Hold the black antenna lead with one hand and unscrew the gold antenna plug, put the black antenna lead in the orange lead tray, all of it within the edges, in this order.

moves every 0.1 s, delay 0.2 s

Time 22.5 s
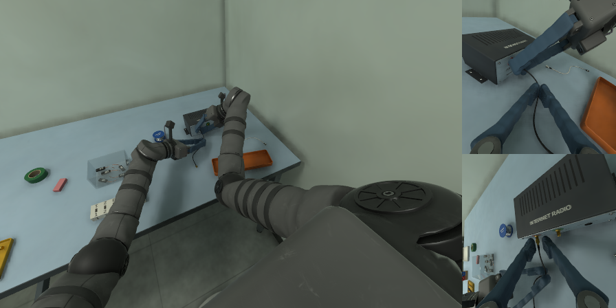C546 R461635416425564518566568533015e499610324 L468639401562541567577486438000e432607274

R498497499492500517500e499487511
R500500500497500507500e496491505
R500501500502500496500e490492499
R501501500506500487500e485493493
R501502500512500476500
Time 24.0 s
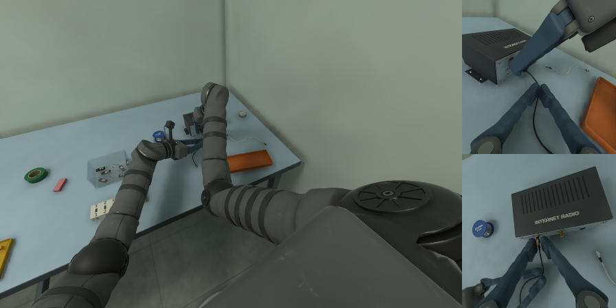C546 R462635416470586540589510545015e493613314 L468639401562541567577486438000e432607274

R499500499494500514500e515504510 L500500500
R499499499488500525500e512499513
R498499499483500533500e507494515
R497498499480500539500
R497498499479500541500
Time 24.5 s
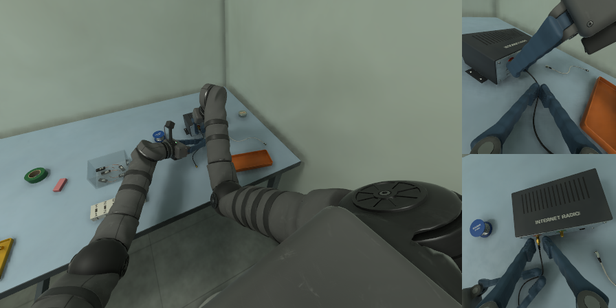C546 R461635416459584535587523544015e498614318 L468639401562541567577486438000e432607274

R498497499479500542500e506487519
R499497499480500542491e501482520
R498496499483500537500e498480519
R498497499486500529500e499483516
R498498499491500518500e500489511
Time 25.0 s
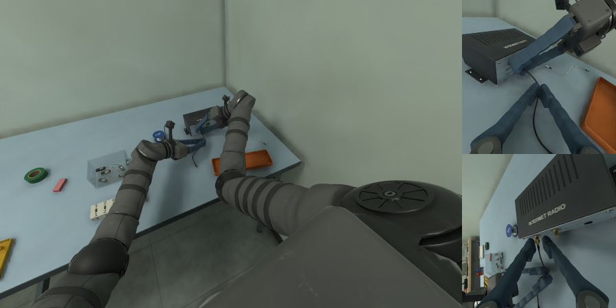C546 R460634416418556514558576529015e500608326 L468639401562541567577486438000e432607274

hold
hold
hold
hold
hold
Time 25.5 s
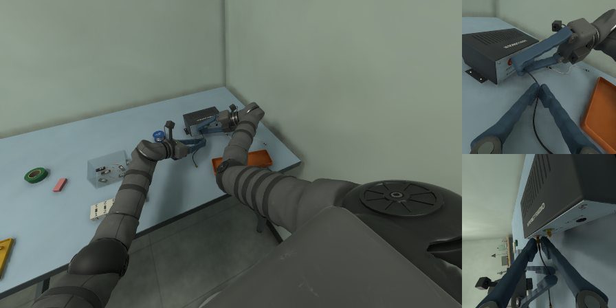C546 R460634416408539509540589521007e500605328 L468639401562541567577486438000e432607274

hold
R500501500503500493500
R500501500507500486500e487497493
R501502500513500475500
R501502501517500467500
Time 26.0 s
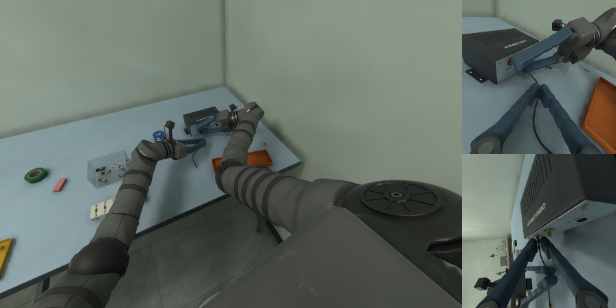C546 R460634416411544511545586523007e498605328 L468639401562541567577486438000e432607274

R502503501520500461500
R502502501521500459500e480506474
R503502501521499458500e492516475
R503501502520499460508e506524479
R502501501518499465500e513525485
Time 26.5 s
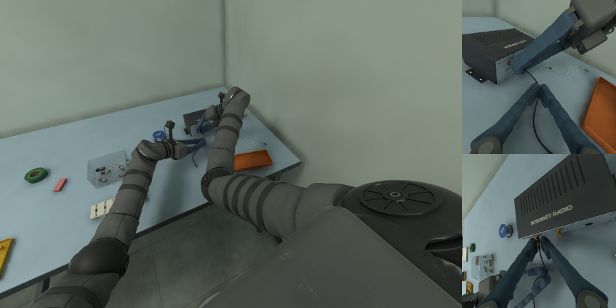C546 R461635416443578527580545540007e490606318 L468639401562541567577486438000e432607274

R502501501515499473500e516522491
R501500501509499484500e515515497
R500500500504499494500e513510502
R499500500498500504500e510504506
R498500499493500513500
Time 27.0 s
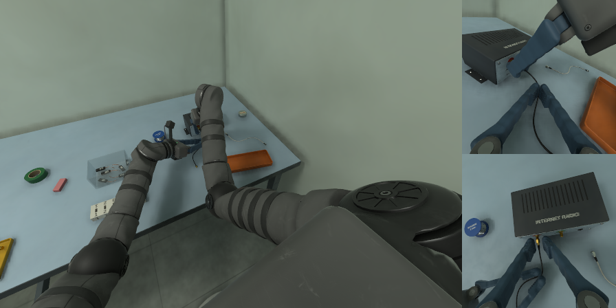C546 R462635416473586542589506545015e495614315 L468639401562541567577486438000e432607274

R498500499488500524500
R498499499484500533500
R498499499481500539500
R498497499479500542500e510491519
R499497499479500543500e504484520
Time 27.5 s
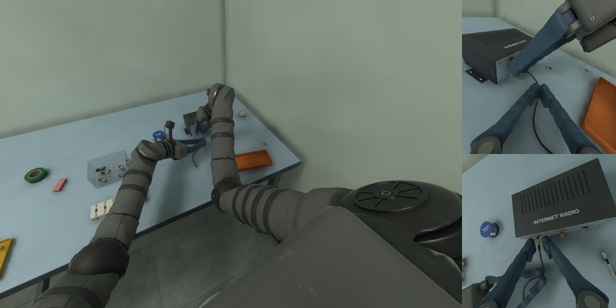C546 R461635416447580529582540541015e498613319 L468639401562541567577486438000e432607274

R498497499479500542491e499479521
R497497499483500536500e498479519
R497497499486500528500e499482517
R498497499492500518500e499487511
R500500499496500507500e497490506
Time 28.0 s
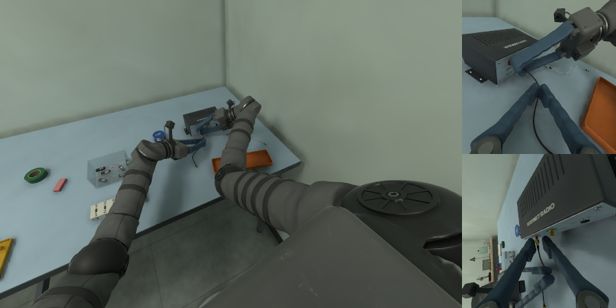C546 R460634416412546511547585524008e499606327 L468639401562541567577486438000e432607274

R500501500502500496500e490491500
R501501500506500486500
R501502500512500475500
R502502500516500467500e478502479
R502502501520500462500e477504474
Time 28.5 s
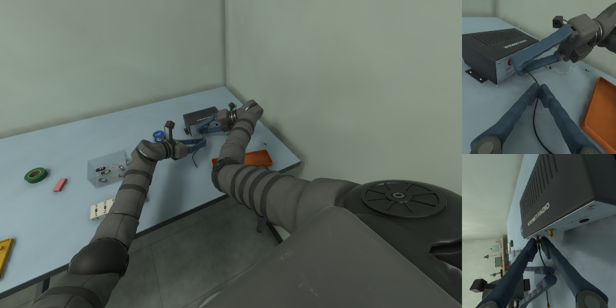C546 R460634416414550512551582526007e495603327 L468639401562541567577486438000e432607274

R503502501521500460500e482510472
R503502501521499459500e493519473
R503501501521499459508e505526477
R503501501518499465500e513526484
R502500501515499473500e515522490
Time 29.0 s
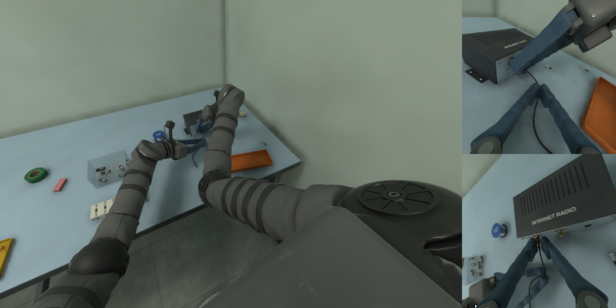C546 R461635416452582531584533542007e490607317 L468639401562541567577486438000e432607274

R501500501509499484500e515516497
R500500500504499493500e514511502
R499500500498500504500e516507508
R499501499493500513500e515504510
R499500499488500524500e512499513
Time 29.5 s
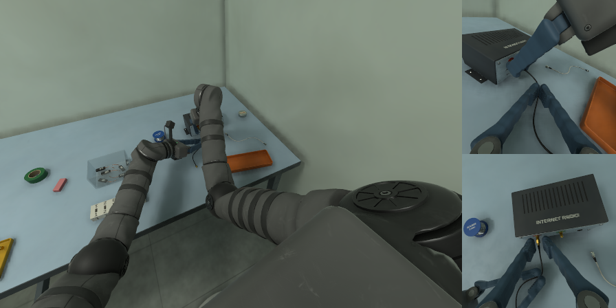C546 R461635416472586542589507546015e495614315 L468639401562541567577486438000e432607274

R498499499483500533500e507494515
R497498499481500539500
R497498499479500542500
R498497499479500543500e506487519
R499497499479500542491e501482520
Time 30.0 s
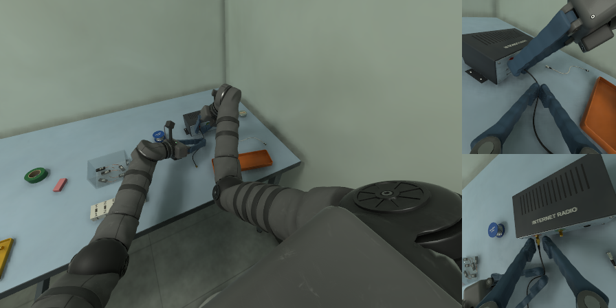C546 R461635416438574524576552539015e499612321 L468639401562541567577486438000e432607274

R498496499483500536500e498480519
R497497499486500528500e499483516
R498498499492500518500e500489510
hold
hold
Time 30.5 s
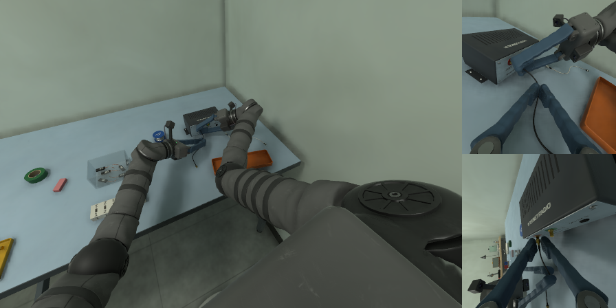C546 R460634416409541510542588522007e500606328 L468639401562541567577486438000e432607274

hold
hold
hold
hold
R500501500503500493500
R500501500507500486500e488497493
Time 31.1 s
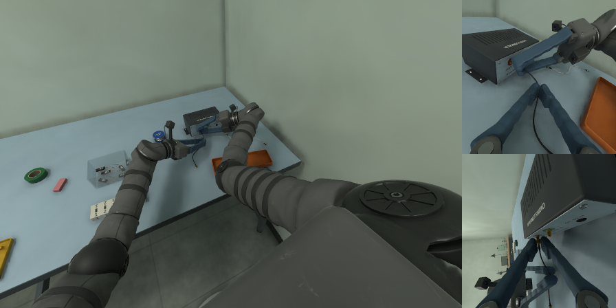C546 R460634416408539510540589521007e500605328 L468639401562541567577486438000e432607274

R501502500512500475500
R501502501516500467500
R502502501519500461500
R503502501521500459500e479506473
R503502501521499459500e491516474
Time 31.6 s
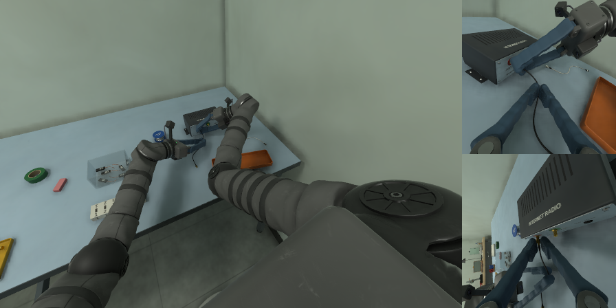C546 R460634416426565518567567533007e493605323 L468639401562541567577486438000e432607274

R503501502521499460508e505524478
R502501501518499465500e513526485
R502501501515499473500e516522491
R501500501509499484500e515515497
R499500500504499494500e513510501
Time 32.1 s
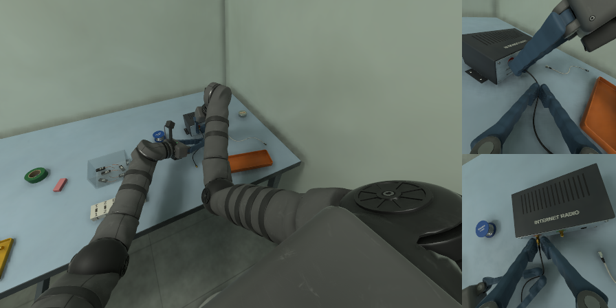C546 R462635416467586539588513545015e493612315 L468639401562541567577486438000e432607274

R499500500499500504500e510504505
R499500499493500513500
R498500499488500524500
R498499499483500533500
R497499499481500539500
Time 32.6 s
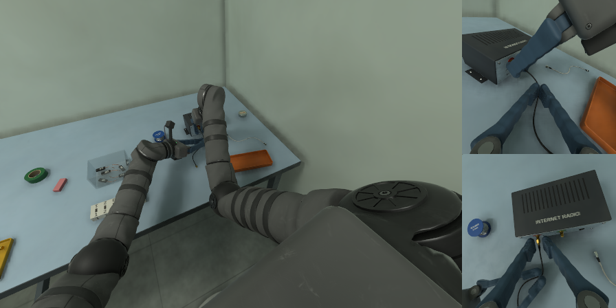C546 R461635416463585537588519544015e497614317 L468639401562541567577486438000e432607274

R498497499479500542500e509491519
R499496499479500542500e503485520
R498497499479500542491e499479521
R497497499483500536500e498479519
R497497499486500529500e499482516
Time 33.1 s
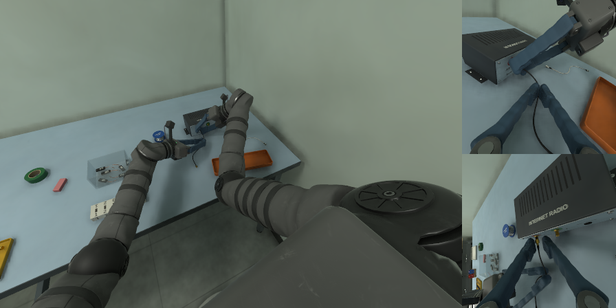C546 R461635416422560516562572531015e499609324 L468639401562541567577486438000e432607274

R498498499492500517500e499487511
R500500499496500507500e497491506
R500500500502500496500e490492499
R501501500507500487500e485493494
R501502500512500476500e479496486
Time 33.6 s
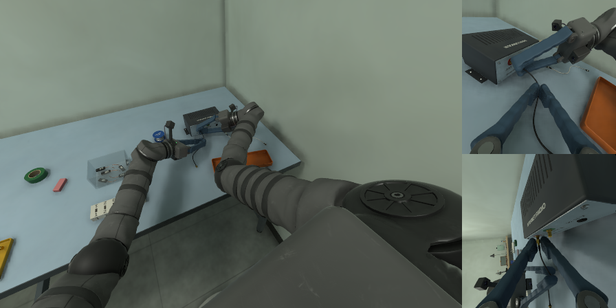C546 R460634415409541510542588521007e498604328 L468639401562541567577486438000e432607274

R502502501516500467500e479501479
R503502501519500461500e478505474
R503502501521500459500e483510472
R503501501522499459500e493519473
R503501501521499460508e505526477
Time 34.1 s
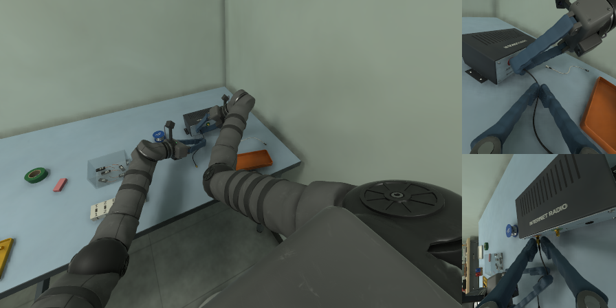C546 R461635416434572522574556537007e490604321 L468639401562541567577486438000e432607274

R503500501518499465500e512526484
R502500501515499473500e515522491
R501500501509499484500e514516497
R499500500504499494500e514511502
R499500500498500504500e515507507
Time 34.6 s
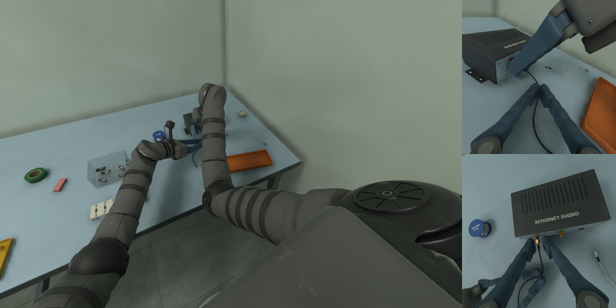C546 R462635416471586541589508545016e493613314 L468639401562541567577486438000e432607274

R499500499493500513500e515504510
R499500499488500524500e512499513
R498499499483500533500e508494515
R497499499481500539500e508492517
R498498499479500542500e509491518
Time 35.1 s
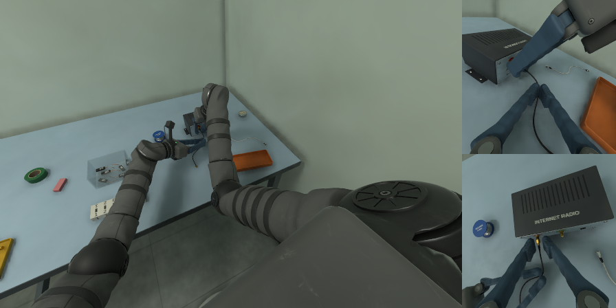C546 R461635416455583533585529543016e498614318 L468639401562541567577486438000e432607274

R498497499479500543500e505487519
R498497499479500542491e501481520
R497496499483500536500e499480519
R497497499486500528500e500483516
R498497499492500518500e501489510
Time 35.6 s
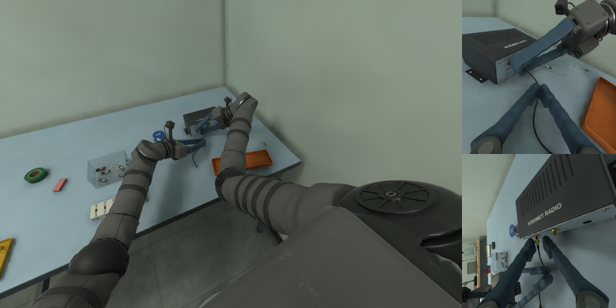C546 R460634416416552513554580527016e499608326 L468639401562541567577486438000e432607274

hold
hold
hold
hold
hold
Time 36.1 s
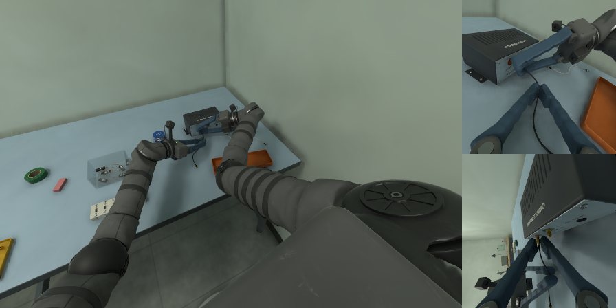C546 R460634415408539509540589521007e500605328 L468639401562541567577486438000e432607274

hold
R500501500503500493500e493497497
R501501500507500486500e488496493
R501502500512500475500
R502502500517500467500
R502502501520500462500
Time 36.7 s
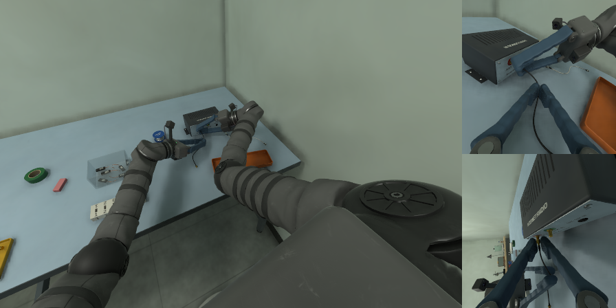C546 R460634415412547511548584524007e496605326 L468639401562541567577486438000e432607274

R503502501521499459500e481507474
R503501501521499459500e493516475
R503501501520499460508e506524479
R502500501518499466500e513525485
R502500501515499473500e515522491
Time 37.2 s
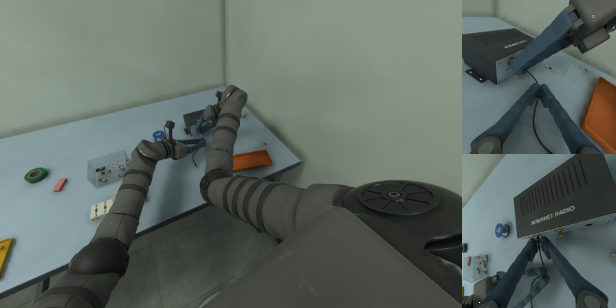C546 R461635416448580529582539542007e490608317 L468639401562541567577486438000e432607274

R501500501509499484500e515515497
R500500500504500494500e513510502
R499500500498500504500
R499501499493500513500
R499499499488499524500 L500500499
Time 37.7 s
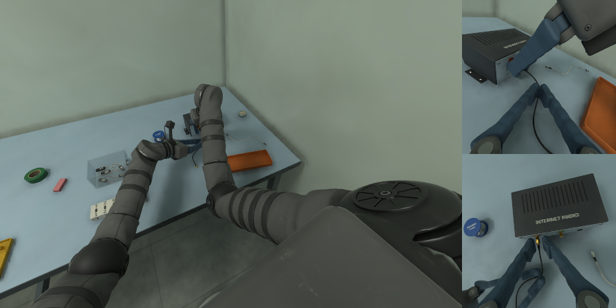C546 R462635416473586542589506545015e496614315 L468639401562541567577486438000e432607274

R498499499483500533500
R497498499481500539500
R497498499479500542500e509491519
R499497499479500543500e503485519
R498497499479500542491e499480520
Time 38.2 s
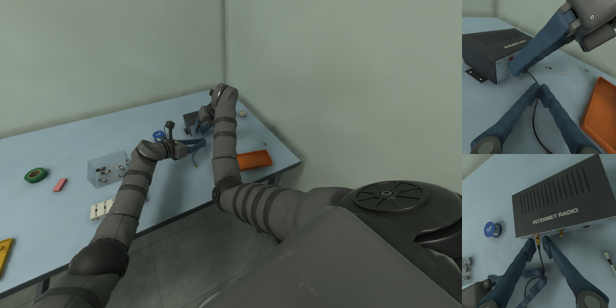C546 R461635416442577526579546540015e499612321 L468639401562541567577486438000e432608274

R497496499483500536500e498479519
R497497499486500528500e499482516
R498498499492500518500e499487511
R499499499496500508500e496490506
R500501500502500496500e490492499
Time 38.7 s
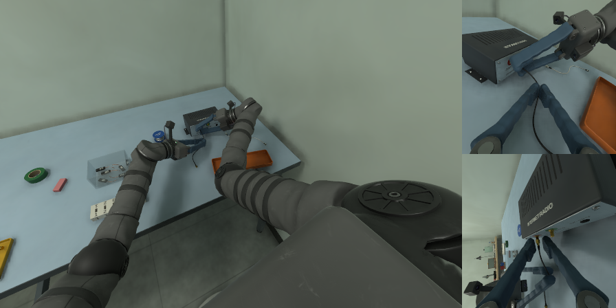C546 R460634416411543510545587523012e499605328 L468639401562541567577486438000e432608274

R501501500506500486500e485494493
R501502500512500475500
R502502500516500467500e478501479
R502502501520500462500e477504474
R503502501521500459500e482510472
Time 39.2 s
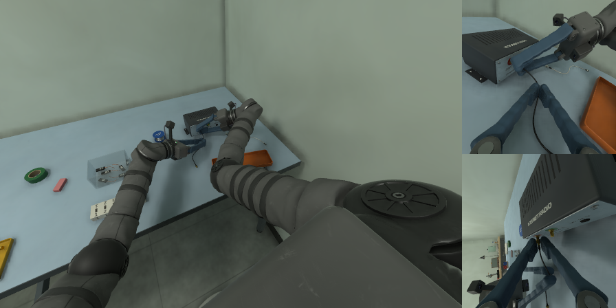C546 R460634416416553513555579528007e493603325 L468639401562541567577486438000e432608274

R503501501521499459500e493519473
R503501501521499460508e505526477
R503501501518499465500e513526484
R502500501515499473500e515522490
R501500501509500484500e515516497
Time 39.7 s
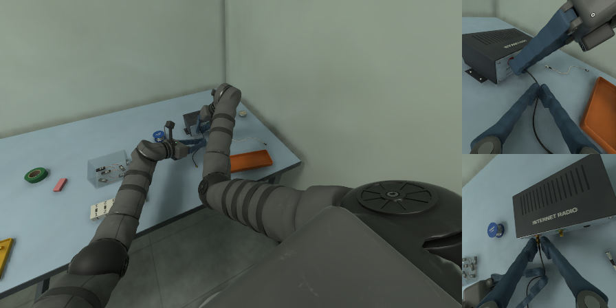C546 R461635416457584533586527543007e491610315 L468639401562541567577486438000e432608274

R500500500504499494500e514511502
R499500500498500504500e516507508
R499500499493500513500e515504511
R499500499488500524500e512499513
R498499499483499533500e507494515
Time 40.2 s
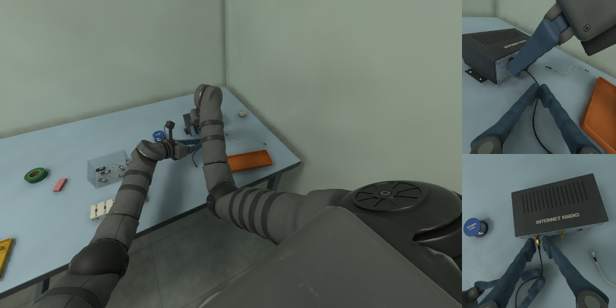C546 R461635416471586541589509545015e496614316 L468639401562541567577486438000e432608274

R497498499481499539500
R497498499479500542500
R498497499479500542500e505487519
R498497499479500542491e501482520
R498496499483500536500e498480518
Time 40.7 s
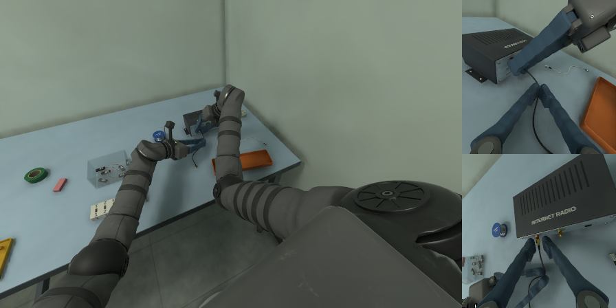C546 R461635416433571521573557537015e500611322 L468639401562541567577486438000e432608274

R498497499486500529500e500483515
R498498499492500518500
hold
hold
hold
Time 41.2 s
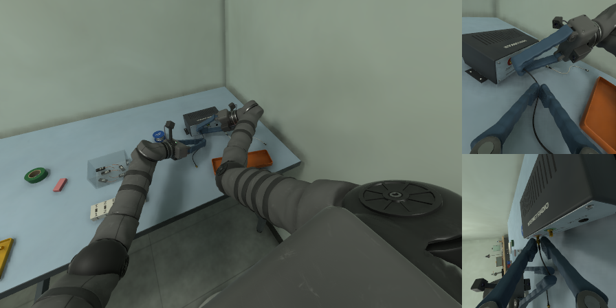C546 R460634416409540509541589522007e500606328 L468639401562541567577486438000e432608274

hold
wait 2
R500501500503500493500e492496497
R500501500506500486500
R501502500512500475500
R501503500516500467500
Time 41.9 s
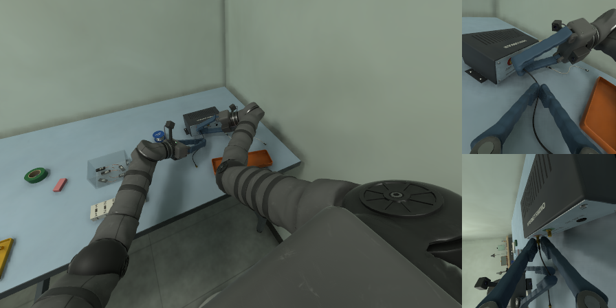C546 R460634415410542510543587523007e498605328 L468639401562541567577486438000e432608274

R502503501520500461500
R502502501521500459500e479506473
R503502501521500458500e491516474
R503501501521499459508e505524478
R502501501518499465500e513526485
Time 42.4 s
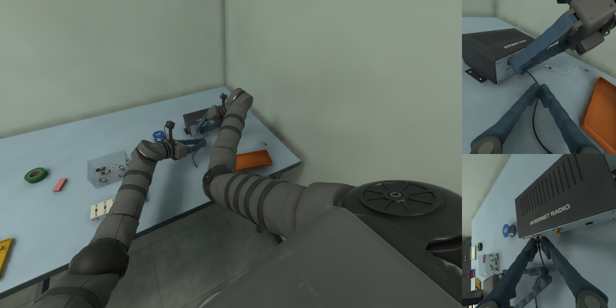C546 R461634416438575524577551539007e490606318 L468639401562541567577486438000e432608274

R502501501515499473500e516522491
R501501501509499484500e515516497
R500501500504499493500e513510501
R499500500499499504500e510505505
R499500499494500513500
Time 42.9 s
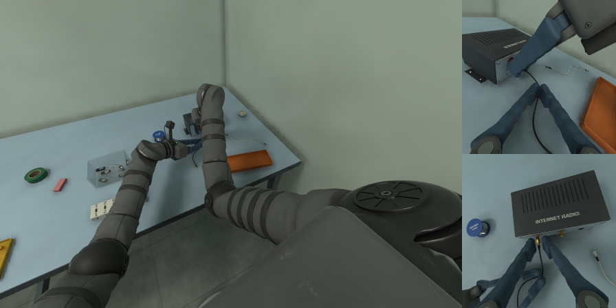C546 R462635416472587542589507545015e495614315 L468639401562541567577486438000e432608274

R499499499488500524500
R498498499483500533500
R498498499480500539500
R498497499479500542500e509491519
R498497500479500543500e503485520
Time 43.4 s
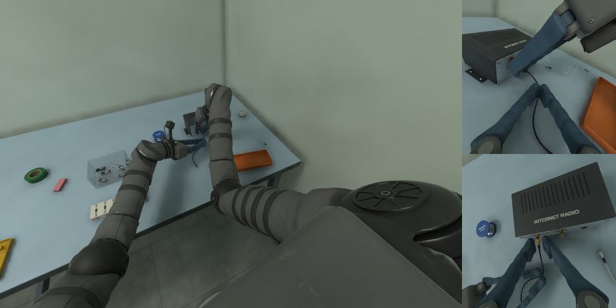C546 R461635416451582531584534542015e498613319 L468639401562541567577486438000e432608274

R498497499480500542491e499479520
R497497499483500536500e498479519
R497497498486500528500e499482516
R498498499491500517500e499487511
R499500500496500507500e497490506
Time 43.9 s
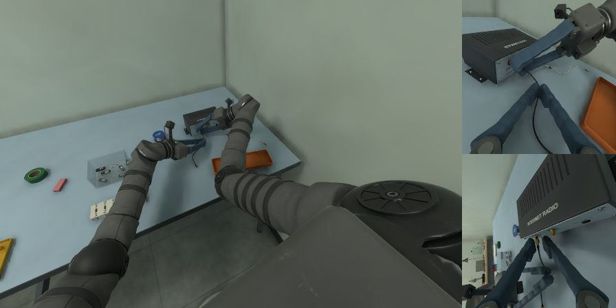C546 R460634416413549512550583526012e499606327 L468639401562541567577486438000e432608274

R500501500502500496500e490491500
R500501500507500487500
R501502500512500476500
R502502501516500467500e478501479
R502502501519500461500e477504474
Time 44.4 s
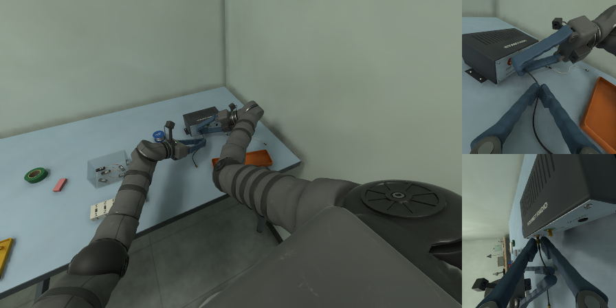C546 R460634415412546511547585525007e495603327 L468639401562541567577486438000e432608274

R503502501521500459500e482510472
R503502501522500458500e492519472
R503501501521499459508e504526476
R502501501519499465500e512526483
R502501501515499473500e515522490
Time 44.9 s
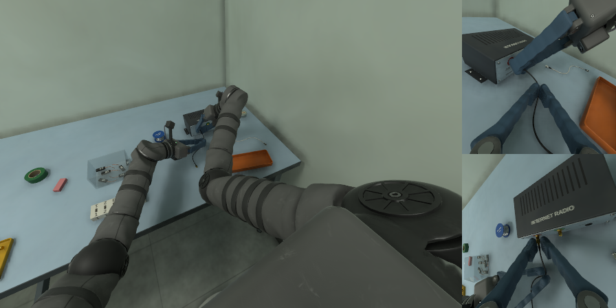C546 R461635416447580529582539541007e489608316 L468639401562541567577486438000e432608274

R501500501509499484500e515516497
R500500500504499493500e514511502
R499500500498500504500e516507508
R499500499494500513500e515504510
R498500499488500524500
